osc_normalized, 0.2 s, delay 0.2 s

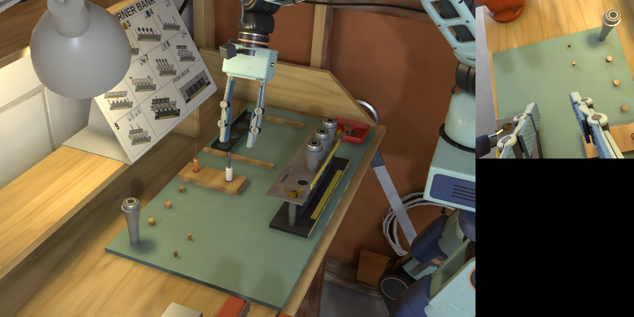R 481 220 228, -2 38 -92, 100 3 -1, 47. Base. Camera 55 1199 835, 34 -78 -53, -91 -41 2

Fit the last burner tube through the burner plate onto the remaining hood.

[0.207, 0.224, -0.023, 0.022, 0.002, -0.100, 0.32, 0.000, 0.000, 0.000]
